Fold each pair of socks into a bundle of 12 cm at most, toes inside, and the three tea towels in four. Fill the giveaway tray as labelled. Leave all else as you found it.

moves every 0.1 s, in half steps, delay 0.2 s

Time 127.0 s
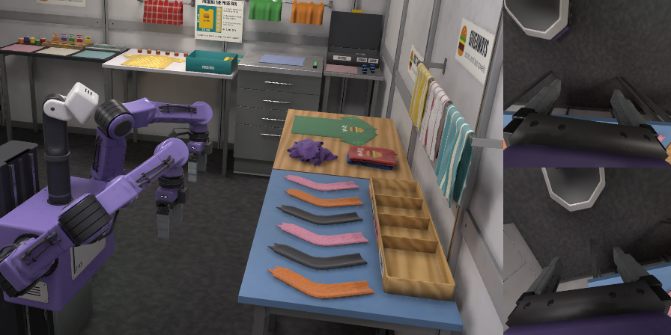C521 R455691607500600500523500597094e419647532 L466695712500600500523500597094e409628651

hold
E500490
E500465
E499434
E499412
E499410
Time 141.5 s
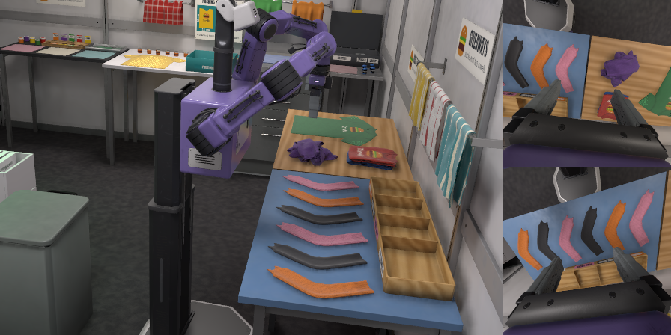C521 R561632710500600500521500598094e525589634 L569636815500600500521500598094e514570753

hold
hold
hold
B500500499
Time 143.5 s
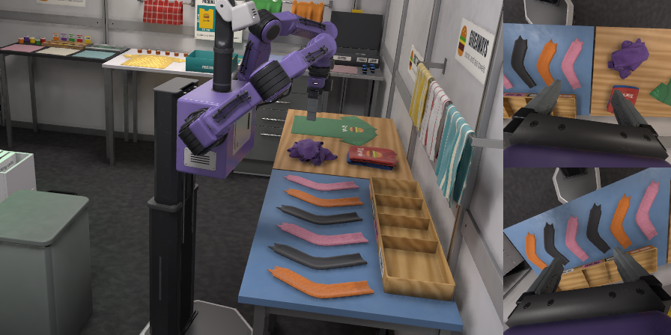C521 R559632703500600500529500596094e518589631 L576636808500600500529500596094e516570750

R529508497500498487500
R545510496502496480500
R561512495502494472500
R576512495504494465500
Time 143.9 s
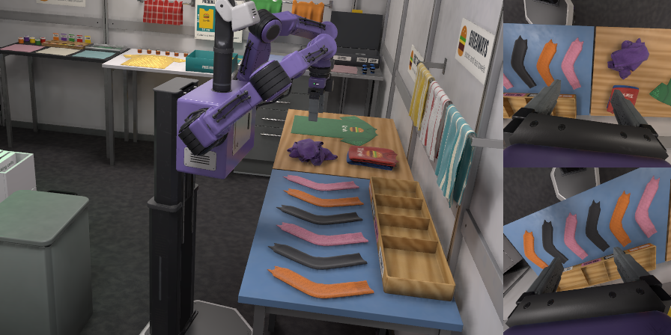C521 R562633703503600500529499596094e518589631 L576636808500600500529500596094e516570750

R589510497504490459500e503508491
R600506498504488453500e503508491
R609502501504484446500e503510489
R615494506504480440500e506514486
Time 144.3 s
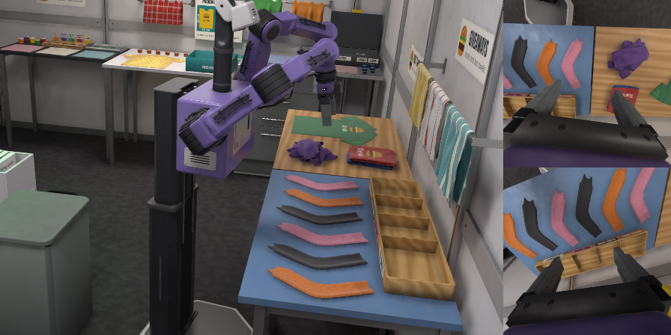C521 R577635702526597503522491597094e519591629 L576636808500600500529500596094e516570750

R614486510504476438500e505516484
R610476518504470434500e507518481
R603470527504464434500e506520479
R587464538504456432500e506522479
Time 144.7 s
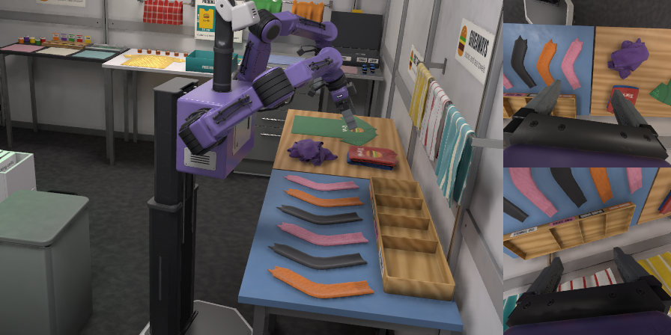C521 R597634703557582511505483598094e521594627 L576636808500600500529500596094e516570750

R569462547504450432500e504522478
R548462558502444434500e505524477
R526464563501438437500e505526475
R502472566500434439500e505528475
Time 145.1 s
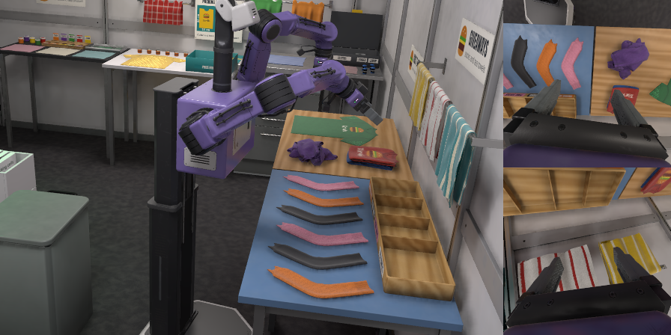C521 R612628710579553531472485595094e522597623 L576636808500600500529500596094e516570750

R482482562499430442500e504532474
R464496553495426449500e504534472
R451516538488426456500e503538470
R443538518482428464500e502540468
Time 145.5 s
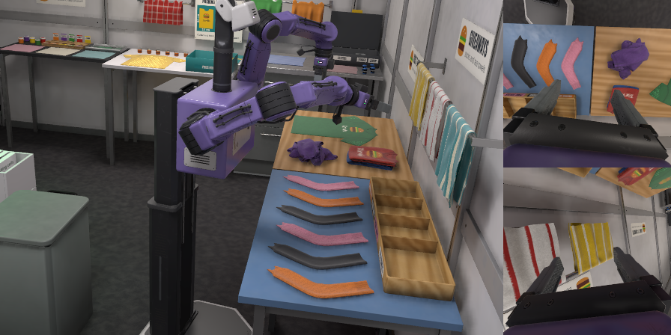C521 R613623722574524563435503576094e522602619 L576636808500600500529500596094e516570750

R439568494474430470500
R440602469462432480500e498540467
R445636440451438490500e496542468
R455654411441448500500e495540470
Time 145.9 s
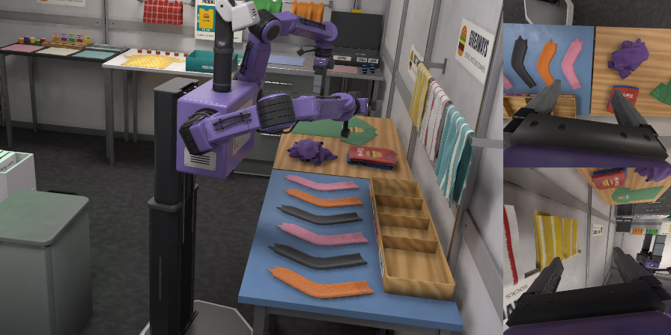C521 R604628725550518585414524546094e523607615 L576636808500600500529500596094e516570750

R464670385431458507500e494536473
R472676362424468511500e494534475
R476674342421478514500e492532475
R481662326419486515500e491530478
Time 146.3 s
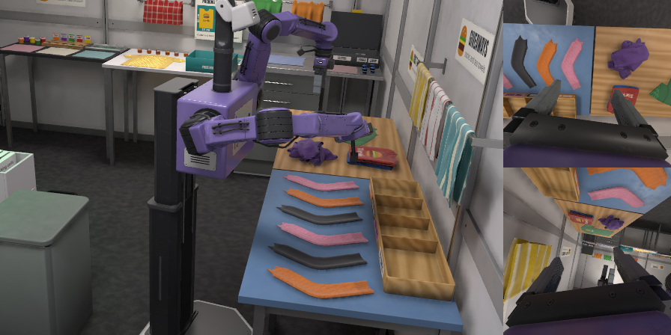C521 R596654711521546586407536504094e522614609 L576636808500600500529500596094e516570750

R483644319419492515500e490526480
R487622318423498514500e491522484
R489600325429502514500e494520487
R491580337435504512500e495518489
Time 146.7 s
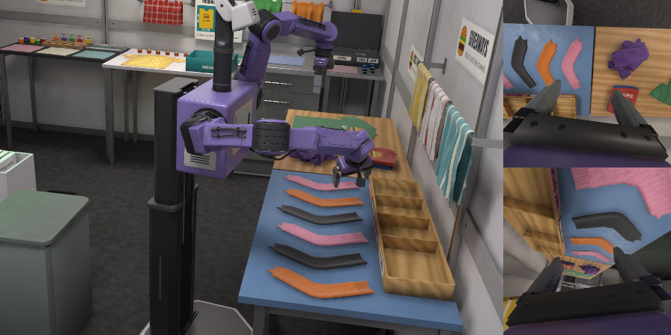C521 R592686678507585552405522478094e520621604 L576636808500600500529500596094e516570750

R493560356442504510500e496512493
R491544379452504507500e496512493
R493530404461504504500e496512493
R495518430471504503500e496508495
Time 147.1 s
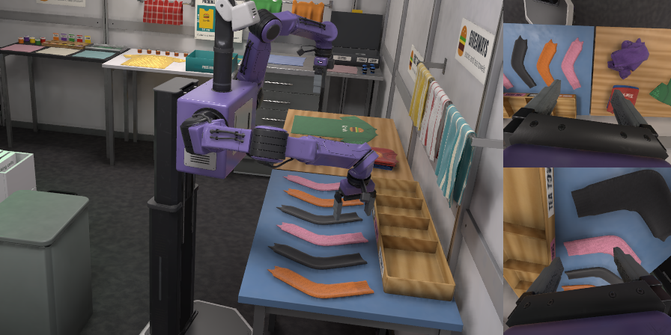C521 R591700650502599517404506474094e518624602 L576636808500600500529500596094e516570750

R498508459482504502500
R498504482
R500500494496500501500
hold
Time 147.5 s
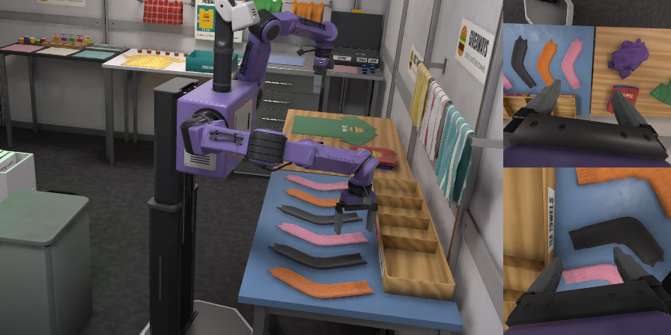C521 R590703639500600502403501476094e518625601 L576636808500600500529500596094e516570750

hold
hold
hold
L501506496501502504500
L503516489504506511500
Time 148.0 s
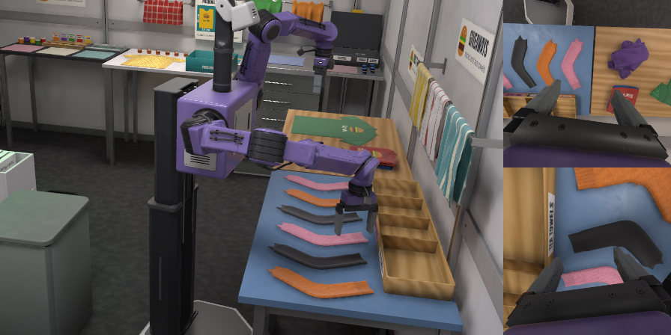C521 R590703638500600500403500476094e518625602 L576636808500600500529500596094e516570750

L507528481508512518500e520504496
L508540472510518526500e525506494
L508550464513524534500e533510492
L506562458514530539500e542514487
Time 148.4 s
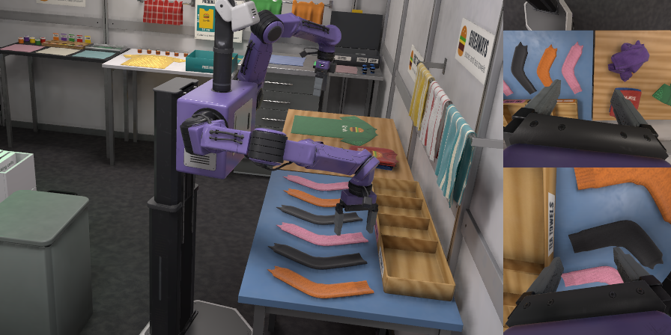C521 R590703638500600500403500476094e518625602 L577641805490599504535500594094e519570749

L503572451518536545500e550518484
L502582445520542550500e555524483
L498590440521548554500e559530481
L492596435522554556500e563536480
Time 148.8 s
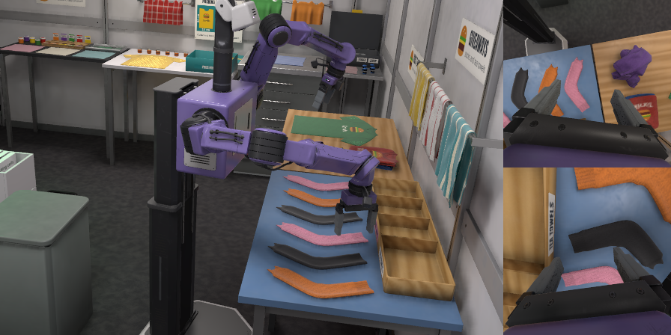C521 R590703638500600500403500476094e518625602 L578651798470594516551501586094e525573747

L488600428522560558500e562540478
L486600421522566556500e562544476
L485602411517572553500e559550475
L480604402512576551500e554552473
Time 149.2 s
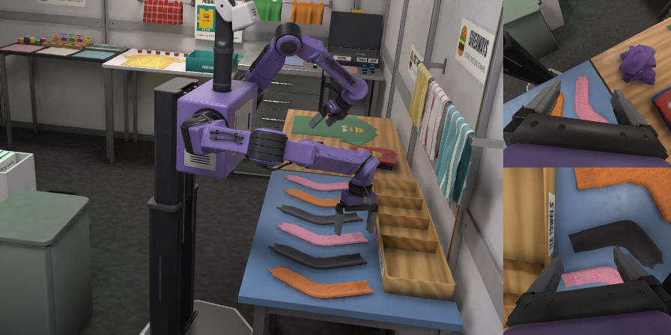C521 R590703638500600500403500476094e518625602 L576671784448572547577516561094e539581743

L472606389507580548500e550556472
L462604380501582544500e546558473
L452602366494582540500e542560474
L439598358484580536500e538560475
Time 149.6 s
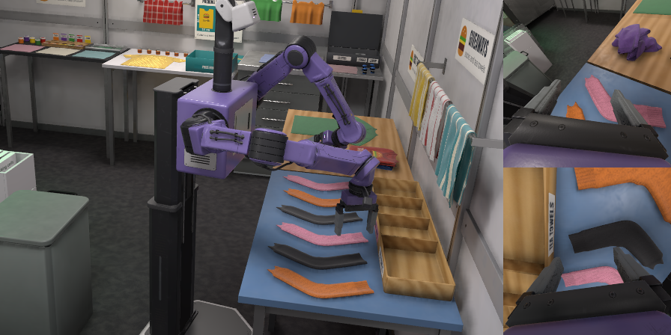C521 R590703638500600500403500476094e518625602 L572689765459553574589540521094e549591738

L425590347477576534500e535562477
L413578343470570530500e529560480
L408566332462564525500e526558483
L413554316452554513500e525558486
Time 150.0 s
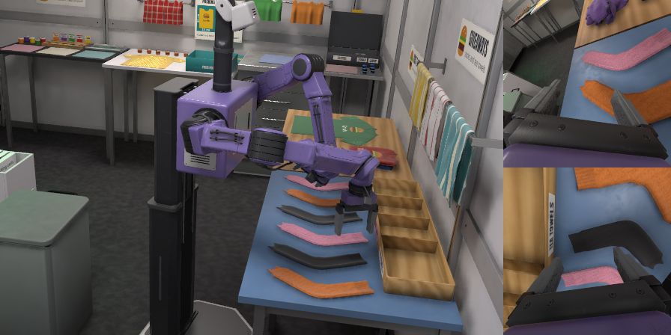C521 R590703638500600500403500476094e518625602 L560706738486556582577558474094e555602733

L420540297440540504500e520558483
L425522289434524498500e516556484
L431502293432510498500e513550488
L442484300432498498500e514552491
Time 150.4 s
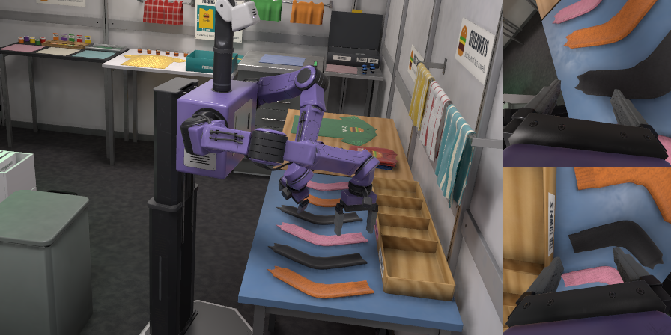C521 R590703638500600500403500476094e518625602 L547713708502576565562550440094e558610730

L457472310432484498500e513550494
L477464327436474497500e512544498
L493462351443468499500e510538499
L502464380454470500500e509532501
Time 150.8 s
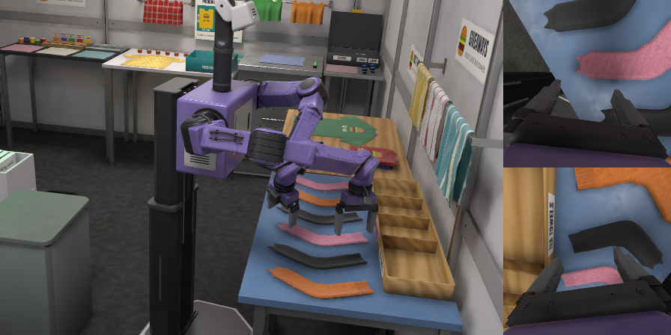C521 R590703638500600500403500476094e518625602 L537709669503597526566517427094e560622727

L507470410465474503500e507526502
L507478441475482501500e508522504
L507488468485490500500e506512505
hold
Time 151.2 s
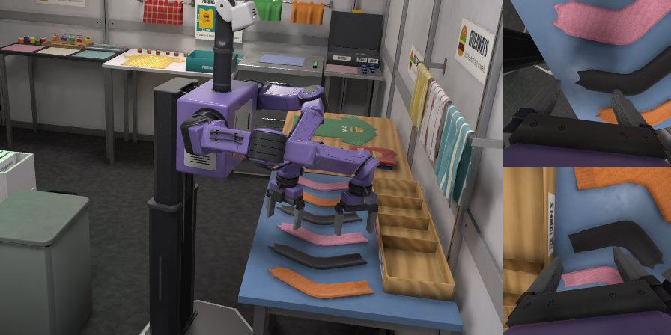C521 R590703638500600500403500476094e518625602 L538704651500600504577503436094e561626727

L501500497498498501500
hold
hold
R501508502500500500460 L501510502500500500460
R503520501500500500460 L501520504500500500460
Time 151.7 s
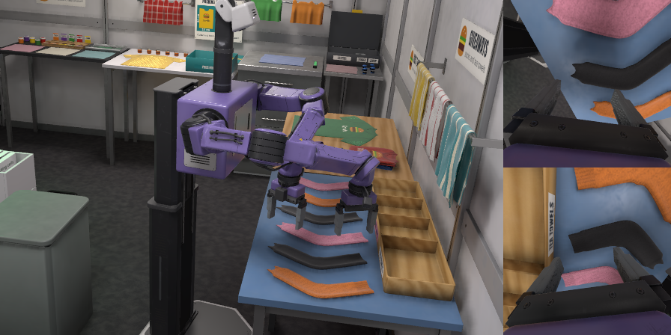C521 R590703638500600500403500476094e518625602 L538703649500600500579500439094e561628727

R503534503500500500460 L501534504500500500463
R504544501500500500481 L501544504
R504550501 L499550504
R504552501500498500500 L501552504
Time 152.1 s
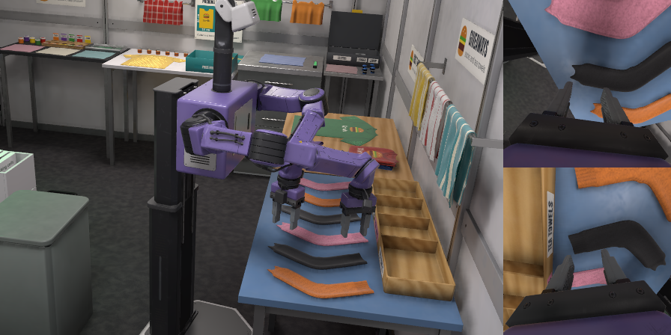C521 R590707639500600500403500476042e519627602 L538707649500600500579500439042e561630727

R505554503 L499552504e501534497
R505552503e510534505 L501552504
R505548503 L499548504
R505542503499500498500 L499542503
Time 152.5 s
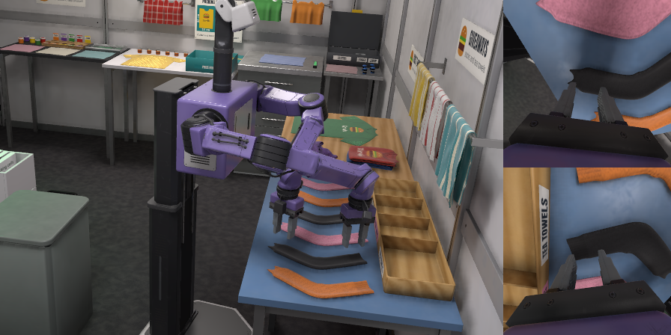C521 R591717639499600500403499475042e522632604 L538717650500600500579500439042e562636726

R504532501 L499532503
R503522501 L499522503
R500512500 L501512502
hold
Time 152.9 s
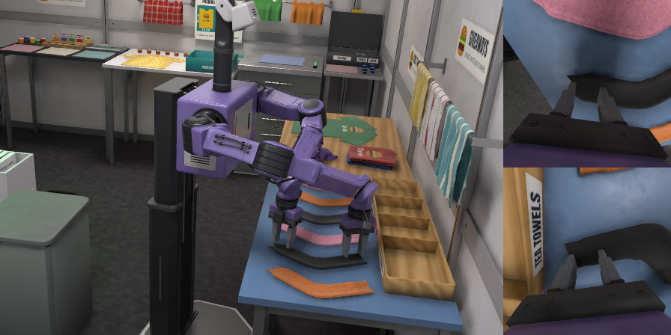C521 R592724639500600500403500475042e523636605 L538724650500600500579500439042e561639725

R500502500
L500500500
hold
hold
R500502500 L500502500
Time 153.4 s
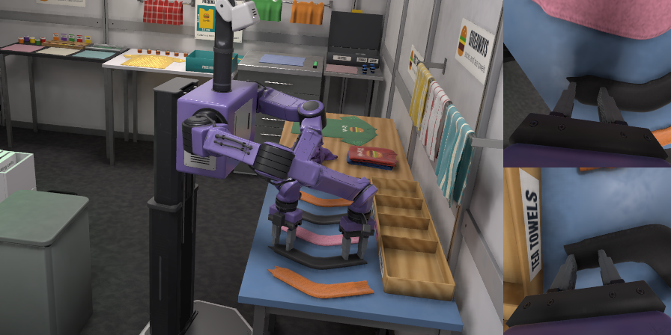C521 R592725639500600500403500475042e523636605 L538725651500600500579500439042e561639725

R500504500 L500504500
R500506500 L500506500
R500506500 L500506500
R500508500 L500506500
L500506500
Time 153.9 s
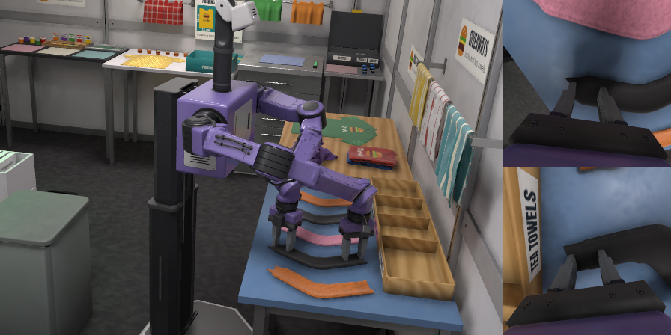C521 R592726639500600500403500475042e523636605 L538726650500600500579500439042e561640725

R501504502
R501502502
hold
hold
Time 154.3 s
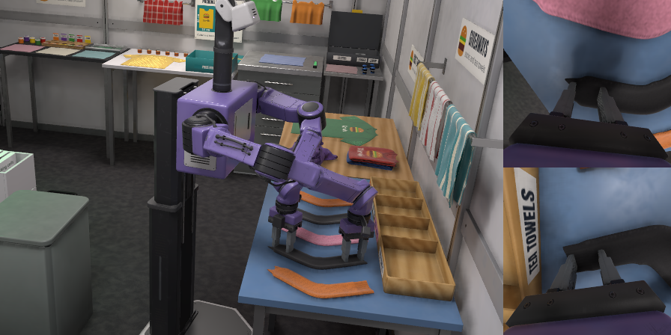C521 R592727639500600500403500475042e524637605 L538727650500600500579500439042e561640725

hold
R498502501
R500504500 L499502503
R500506500 L499504503
R500506500 L500506500
R500508500 L500506500
L500508500
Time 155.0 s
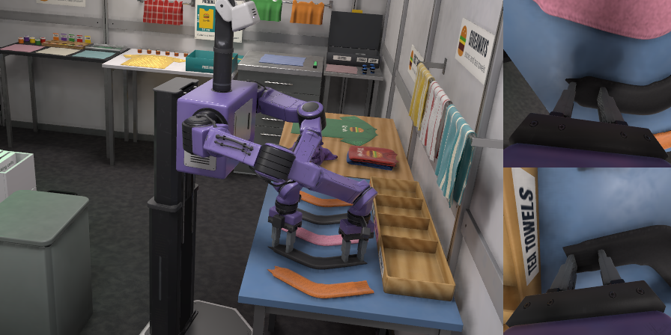C521 R592727639500600500403500475042e524637606 L538727651500600500579500439042e561640725

L500508500
L502508499
hold
L500506500
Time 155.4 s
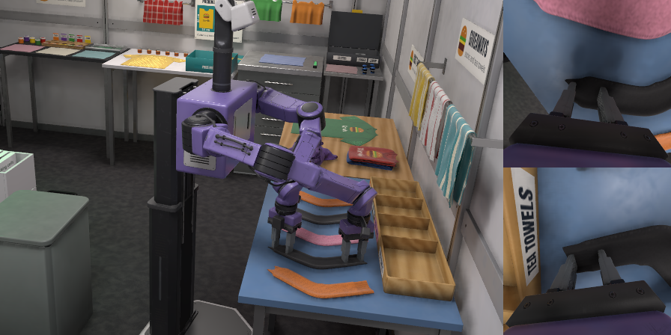C521 R592727639501600500403500475042e524637606 L538728651500600500579500439042e561641725

hold
hold
R500506500500498500492 L500506500500500500492
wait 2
R499508498501500502500
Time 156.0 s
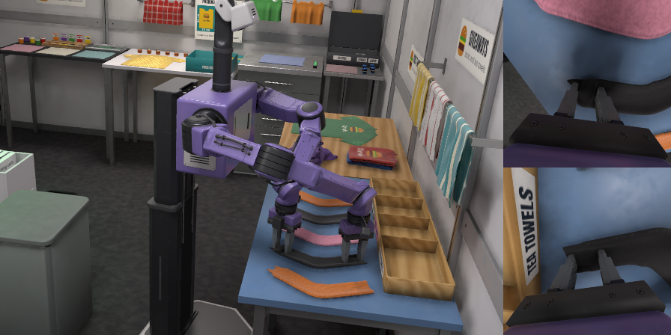C521 R592727639501600500403501474034e524637606 L538728651501600500579499439034e561641725

R499508498501500502495 L502506499501500502494
hold
R500506500500500500493 L500506500501500502494
hold
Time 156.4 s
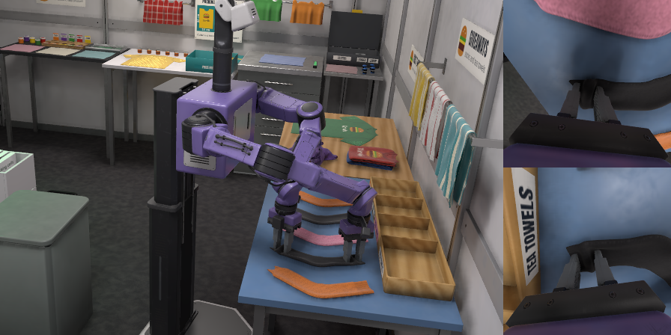C521 R592727639500600500403500474029e524637606 L538728651500600499579499439028e561641725

R499508498500500500494 L500506500500500500494
hold
R499506498501500502493 L501504502502500499493
hold
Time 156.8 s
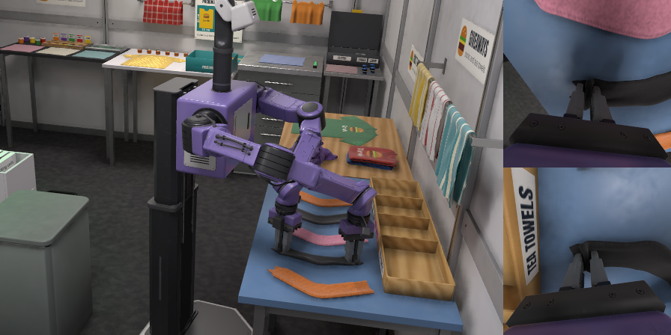C521 R592727639501600500403501474017e524637605 L538728650500600499579499439017e561641725

R500508500500500500497 L500506500501500502497
hold
L498506501501502502495
R499506498
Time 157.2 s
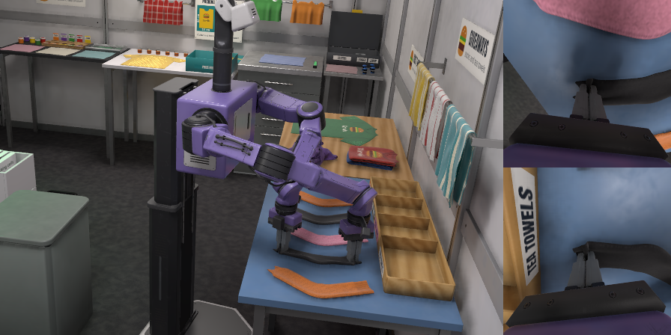C521 R592727639501600500403501475006e524637605 L539728650500600499579499439006e561641725

hold
R499508498501500502495
hold
R500506500
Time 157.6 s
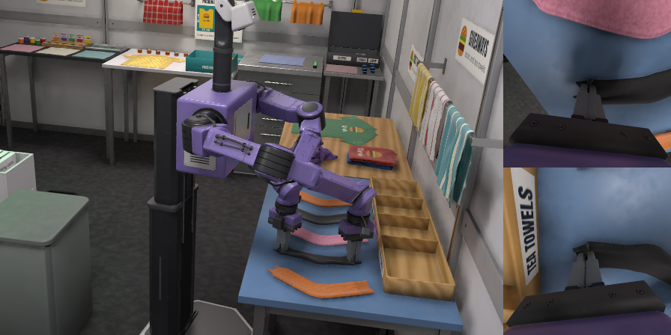C521 R592727639501600500403501475003e524637605 L538728650500600500579500438003e561641725

hold
hold
hold
R500508500
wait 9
R498496501 L504496501
R493484504 L509484501
R490466509 L516466503
R486450515 L521450508500498500500
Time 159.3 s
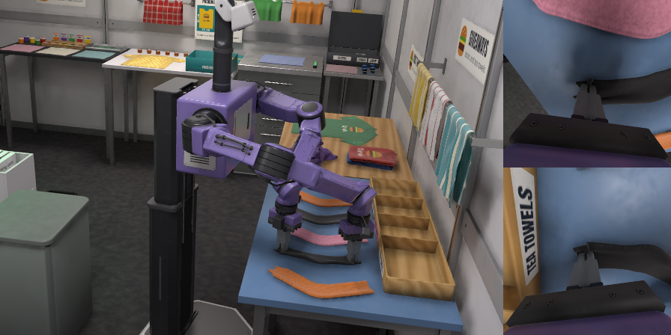C521 R592727639500600500403500475003e524637606 L539727651500600500579500438003e561640725

R485444526498498501500 L522444518
R486448536 L521448527e522466529
R492462547 L517460541503500501500e527476538
R498472555e514488517 L514470550
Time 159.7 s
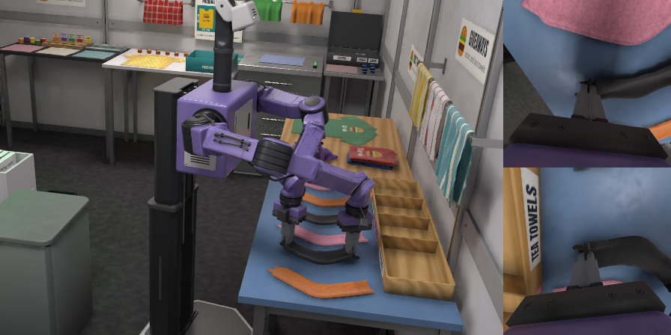C521 R590720642501600500403501474003e522632604 L542720652500600499579500439003e563635728

R505482561 L510480560
R506486565 L507486563
R508488565 L506490565
R508490565 L506490565
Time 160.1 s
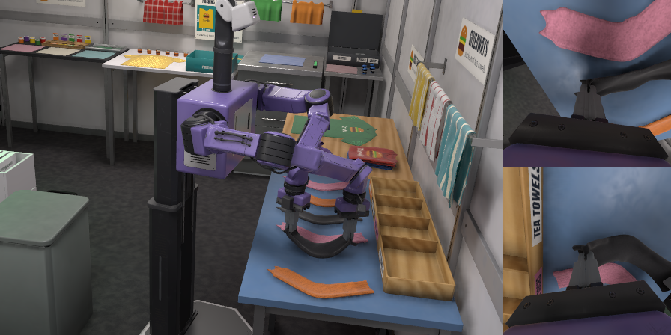C521 R589714652500600499404500474003e526628609 L545713661500600500579500439003e569629738

R510492564 L506492565e521482552
R510494564 L506494565e522490556
R510496566e527506540 L506496565
R510498566 L506496565
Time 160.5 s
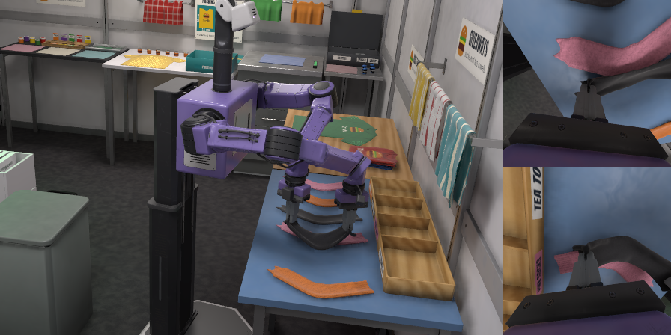C521 R590712664500600499404500474003e530627616 L546712673500600500579500439003e573626748

R508500567 L505500563
R508500565 L505500563
R508502565 L508504565
R508506565 L508504565e510498560
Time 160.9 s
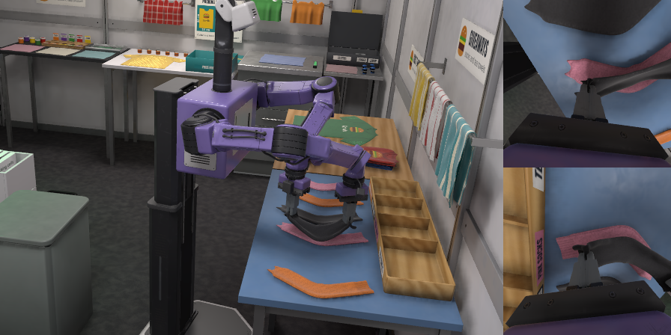C521 R592712676500600499404500474003e535627624 L546711685500600500579500439003e575623758

R508508565 L508508565
R508510565e519516547 L507510563
R508512565502500499500 L507512563
R507514563 L507514563
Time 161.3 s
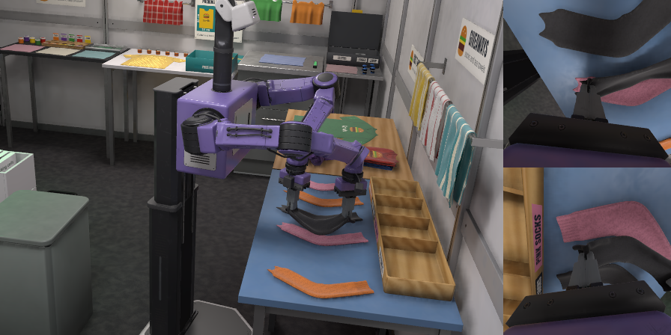C521 R593713687500600499404500474003e539629633 L548712696500600500579500439003e577623768

R507516563 L507516563
R509516562 L506518561e500510559
R507518556 L505518557
R507516550 L505518549
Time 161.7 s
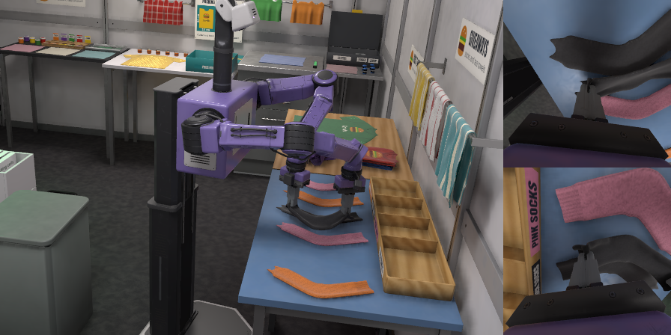C521 R595715699500600500404500474003e542632642 L549715707499600500579501439003e577623779

R506514538 L506514538
R502510527 L504510526
R500506515 L502506514
L500502506
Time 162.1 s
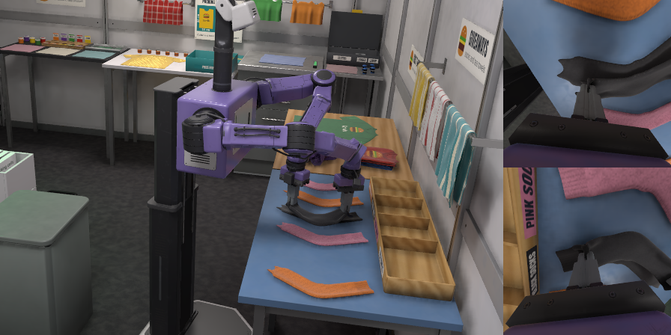C521 R596718707500600500404500474003e543634648 L550717715499600500579501439003e576625785

hold
hold
hold
hold
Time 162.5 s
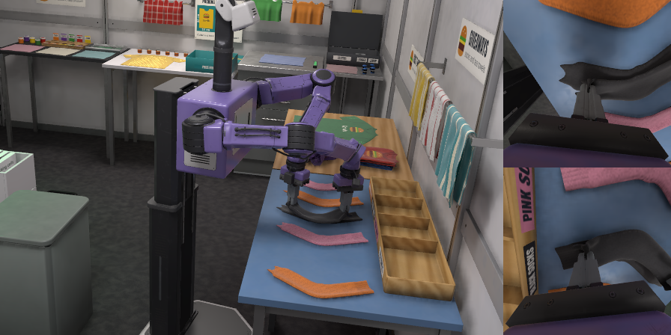C521 R596719709500600500404500474003e543635650 L550718717499600501579501439003e576625787

R501506502 L501506502
R501512504e501516504 L501514504
R502522508 L502524508
R503528510 L505528509
R504530511500502500500 L505530511499500498500
R503526510 L504528511e502522512
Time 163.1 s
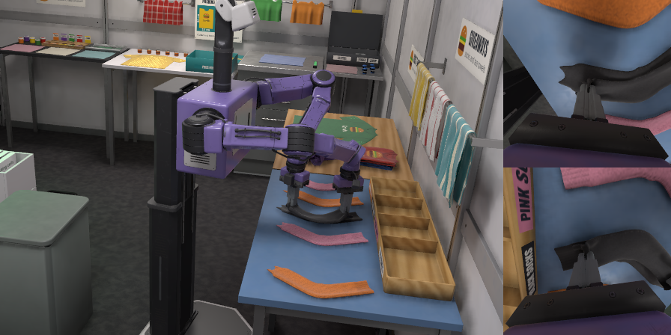C521 R596720709500600500404500474003e543637651 L550720718499600501579501439003e576626787

R502520508 L502522508
R502514506 L502516506
R501508504
hold
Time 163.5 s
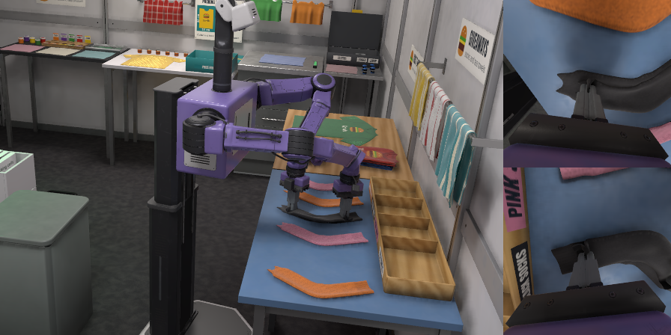C521 R597726711500600500403500475003e543641654 L551726720500600500579500439003e576630789

hold
L500500500
hold
R500500500500500500510 L500500500500500500510
R503500501500500500508 L497500503500500500508
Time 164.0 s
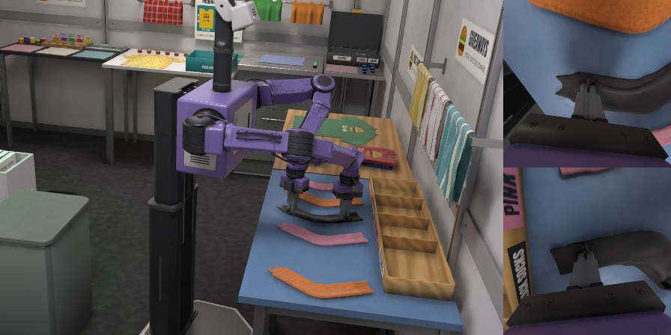C521 R597726711500600500403500474003e543641654 L551726720500600500579500439003e576630789

R507500502500500500510 L495500504500500500505
R509500501 L492500507
R509500501500500500510 L492500507500500500508
R511500501 L492500507
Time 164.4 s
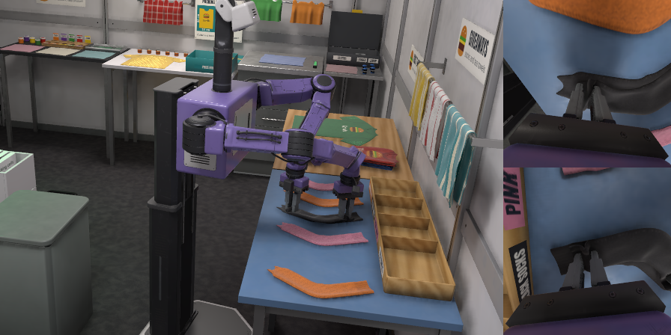C521 R598726712500600500403500474019e543641655 L551726720500600500579500439018e576630789

R509500503500500500508 L491500505500500500508
R511500503 L492500507
R509500503500500500507 L492500507500500500508
R511500503 L492500507
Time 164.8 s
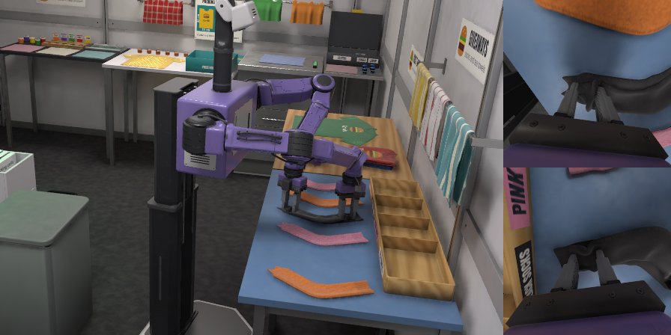C521 R600726712500600500403500474035e543643657 L549726722500600500579500439034e576630789

R509500503 L491500505
hold
L497500503
hold
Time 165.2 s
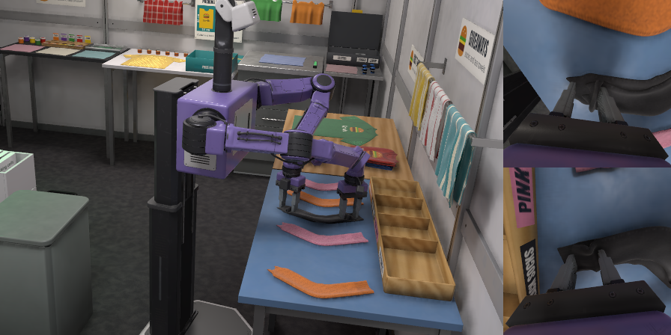C521 R601726713500600500403500475042e543644659 L547726723500600500579500439042e576630790

hold
hold
R501484496
R500466492
R495440483499502498500
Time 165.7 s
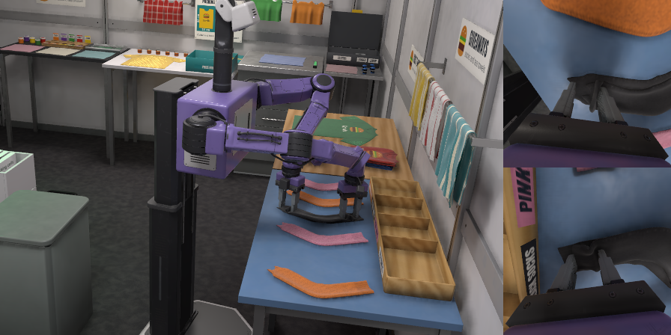C521 R601726712500600500403500474042e543643659 L547726723500600500579500439042e576630790

R489426472499504498500e501450449
R480424456500510500500e496442434
R469432443500512500500e491442423
R461444435501514502500
